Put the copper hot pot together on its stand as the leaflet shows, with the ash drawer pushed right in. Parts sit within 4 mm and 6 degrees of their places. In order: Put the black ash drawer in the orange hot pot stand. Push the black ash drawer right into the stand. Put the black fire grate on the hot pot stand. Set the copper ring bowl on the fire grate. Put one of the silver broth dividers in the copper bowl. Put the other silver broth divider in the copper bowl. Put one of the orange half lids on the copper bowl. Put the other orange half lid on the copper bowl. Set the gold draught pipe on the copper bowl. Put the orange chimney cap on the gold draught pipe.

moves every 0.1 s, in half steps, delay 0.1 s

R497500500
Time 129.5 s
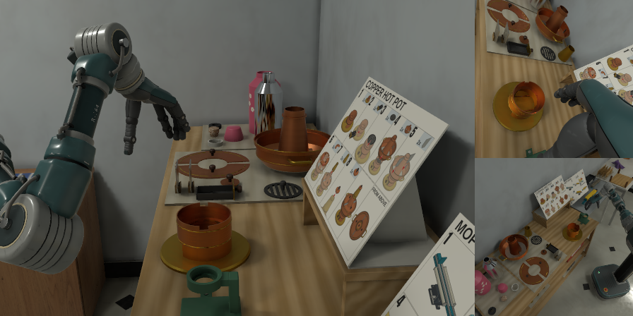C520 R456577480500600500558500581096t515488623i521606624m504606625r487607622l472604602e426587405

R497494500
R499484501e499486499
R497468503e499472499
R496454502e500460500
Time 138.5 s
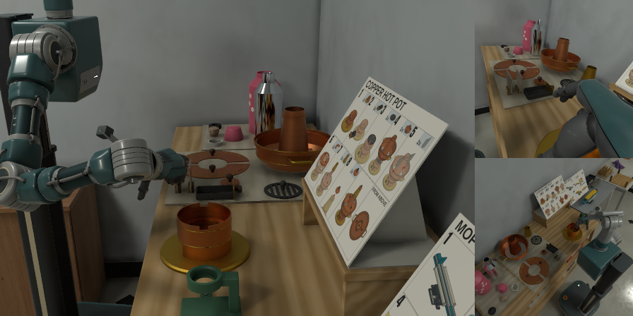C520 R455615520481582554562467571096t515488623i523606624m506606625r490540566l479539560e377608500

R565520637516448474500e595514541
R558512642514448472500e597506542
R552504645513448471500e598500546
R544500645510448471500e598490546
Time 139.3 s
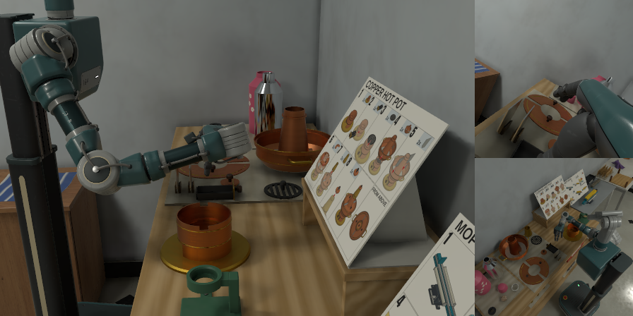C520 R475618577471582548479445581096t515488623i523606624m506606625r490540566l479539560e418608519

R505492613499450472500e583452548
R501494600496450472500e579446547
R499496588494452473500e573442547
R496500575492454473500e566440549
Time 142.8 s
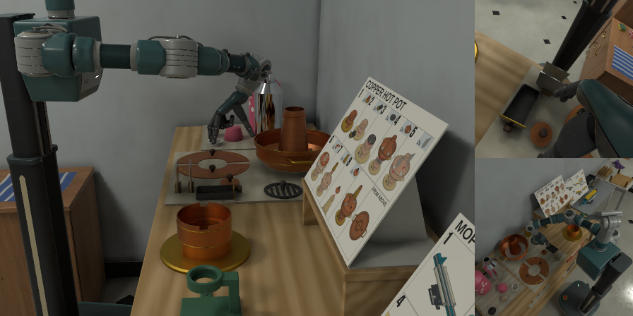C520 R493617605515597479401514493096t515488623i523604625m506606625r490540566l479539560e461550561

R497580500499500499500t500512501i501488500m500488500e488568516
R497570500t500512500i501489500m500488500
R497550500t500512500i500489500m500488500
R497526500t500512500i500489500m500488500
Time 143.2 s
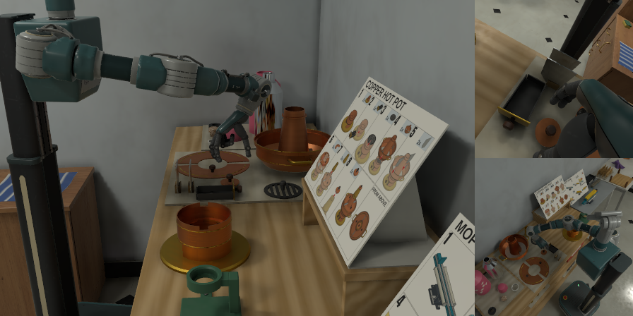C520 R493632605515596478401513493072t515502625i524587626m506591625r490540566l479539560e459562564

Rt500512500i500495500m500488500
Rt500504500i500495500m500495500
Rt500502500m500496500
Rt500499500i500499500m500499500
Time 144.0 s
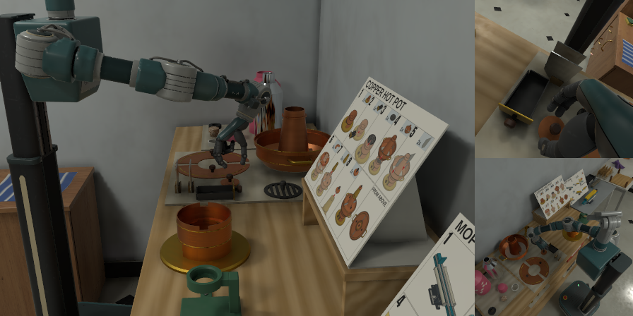C520 R494637604515596478401514492039t515520624i524573625m506574625r490540566l479539559e458565564

R508542434e491530459
R506544449501502499500l500500501e490536472
R504540469e491530492
R503534484500500500500t500499500r500500499
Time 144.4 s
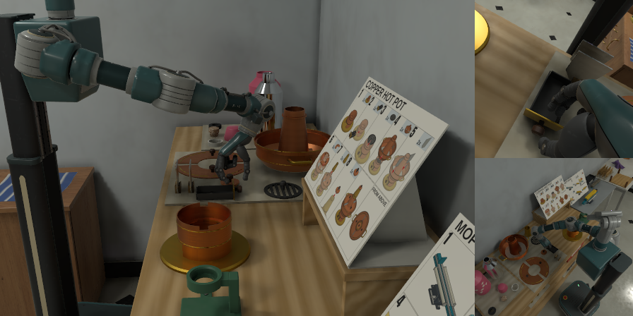C520 R496645592515596478401514494041t515519624i524575625m506575625r490540567l479539560e457570556

R504528493
R501516499
hold
R497500500
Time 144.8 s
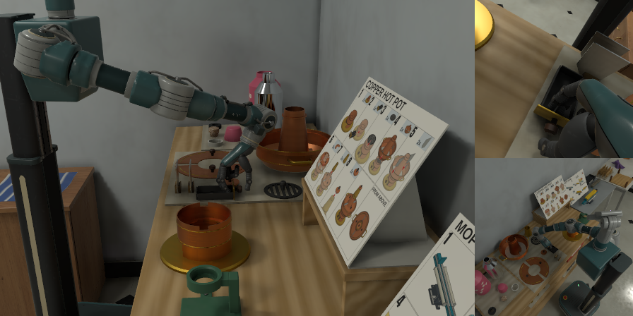C520 R497651589515597478401514494042t515519624i524575625m506576625r490540566l479539560e456574558

R497500500
Rt500502500i500498500m500498500
Rt500505500i500496500m500496500
Ri500496500
Rt500504500i500496500m500496500
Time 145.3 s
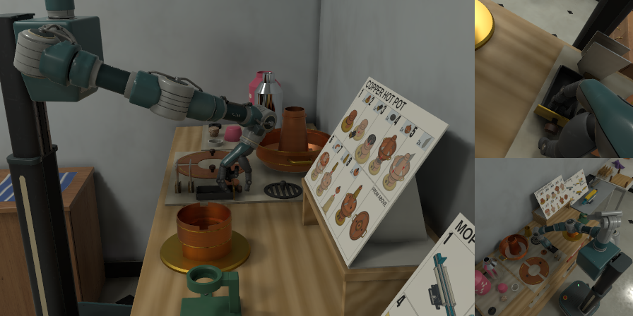C520 R497651589515597479401514494038t515521624i524573625m506574625r490540566l479539560e456574558

Rt500503500i500496500m500496500
Rt500503500i500496500
Rt500503500i500496500m500496500
Rt500503500i500496500m500496500
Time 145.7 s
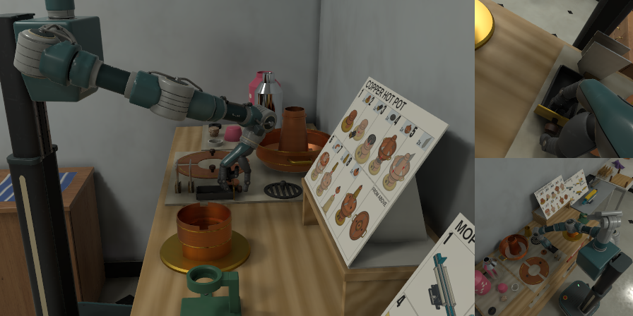C520 R497651589515597479401514494028t515525624i524568625m506569625r490540566l479539560e456574558

Rt500504500i500496500
Rt500505499i500498500m500499500l500500499
Rt501516496i499494498m500494498r500500498l500500498
Rt502526491i498488496m500489495r500500497l501500497
R497494503t503528489i498487495m500487494r500500497
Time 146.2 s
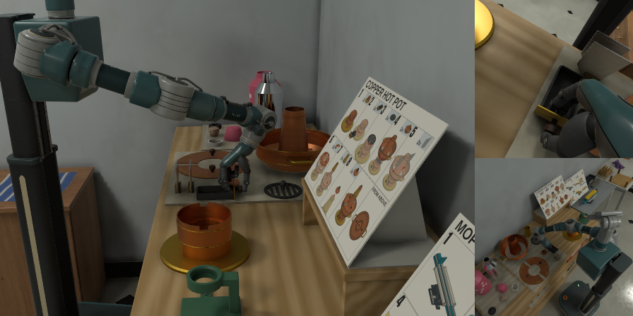C520 R497651589515597479401514494023t515528624i524566625m506566625r490540565l478539559e456574558

R496472504500502500500t503528489i498485495m499486494r500500497l501501497
R497448500500504500500m499486495r500500497
R503428481500516500500r500500497l501500498
R510420463500528500500t502526490i498484495r500500497l500500498
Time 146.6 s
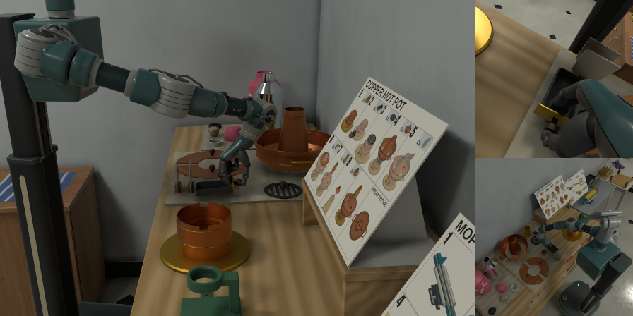C520 R497644589515596478401514496021t516530623i524566625m506567625r490540561l479540555e456571555

R509428451500536503500
R502446450500538503500m499485493r500501497l500500498
R492458449500538503500e493486437
R482464448501540501500l500501498e491486427
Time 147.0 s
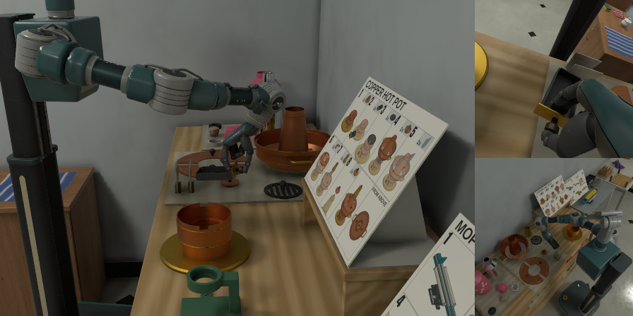C520 R498631579508597476403513521021t516530624i524566625m506566625r490541558l479540553e457566543

R474468449500540503500
R469472450500540503500r499501499
R465478452501540501500
R461482454501540501500
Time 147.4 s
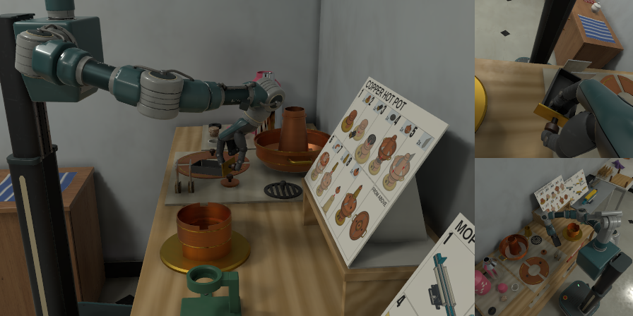C520 R493625568500597475413512548021t516530624i524566625m505566625r490541556l478541551e453564526

R457484455500540503500r500502499l500501500
R455486457503540503500
R455488457503540503500e450494425
R453488457501538501500e443496426
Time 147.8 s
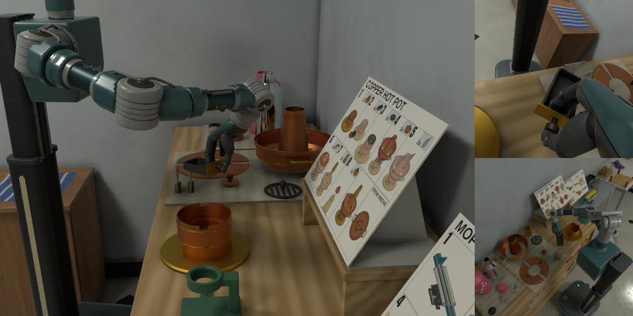C520 R484622558492597478430511571021t516530624i524566625m505566625r490543556l478542551e444565509

R451490458501538501500e439500431
R451492458501540501500e436496434
R451494458501540501500
R450496460503540503500
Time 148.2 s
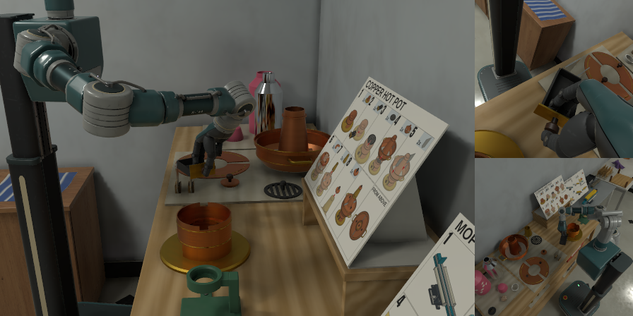C520 R474621549485597481453510588021t516530624i524566625m505566625r490543556l478542551e432563494

R448498459503540503500
R448498459501540501500
R447498460503540500500
R449498461503538500500
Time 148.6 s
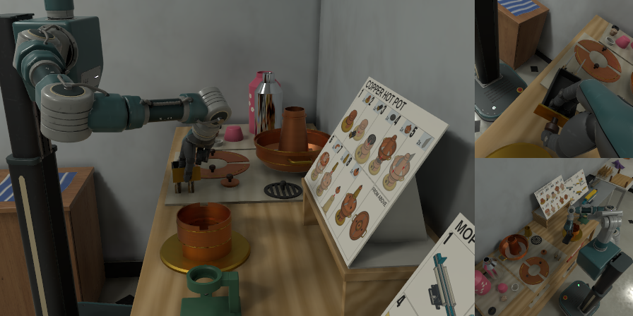C520 R463620541480597488480508598021t516530624i524566625m505566625r490543556l478542551e415562482

R449500461503538500500
R449502461503540500500t501525491m500484493
R447504460503540500500
R448504459503540500500
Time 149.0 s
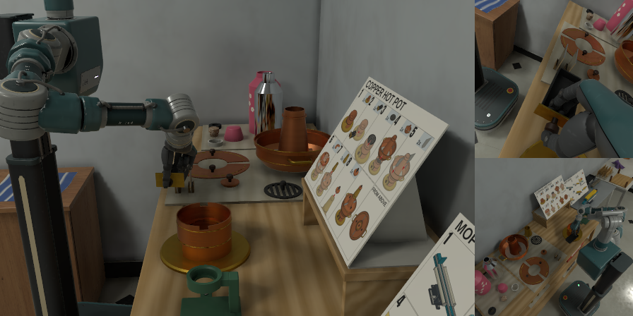C520 R452621532478597496509506599021t515530624i524566625m505566625r490543556l478542551e396558474

R448504459503540500500
R448506459503540500500
R448510459503538500500
R450510460501538499500
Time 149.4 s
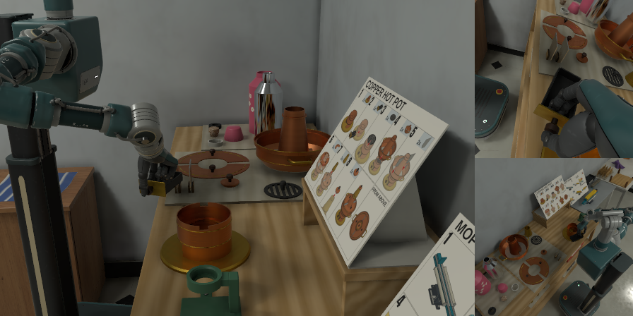C520 R442622524478597504537505593021t515530624i524566625m506566625r490543556l478542551e377551471

R450512460501540499500
R450514460501540499500
R451518458501538499500
R453520457501538499500e437462516
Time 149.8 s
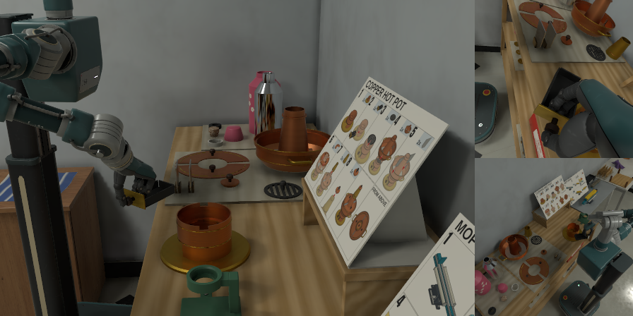C520 R432625515480597511561504579021t515530624i524566625m506566625r490543556l478542551e361541472

R455524457501540499500e443472518
R460528458501540499500e455476516
R465538458501540499500
R480544457500538497500
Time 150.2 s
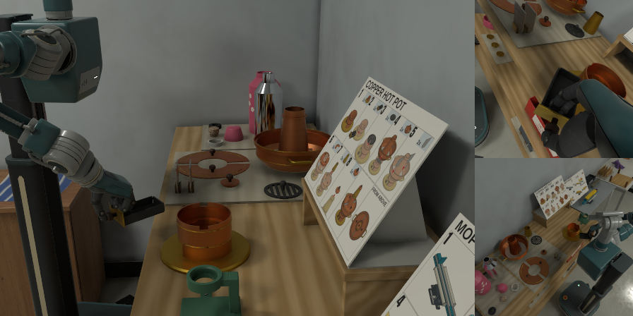C520 R423631506485597517581502558021t515530624i524566625m506566625r490543556l478542551e350534475

R503560464500534497500
R521568473501528499500
R533560487500516500500
R532542497499508499500
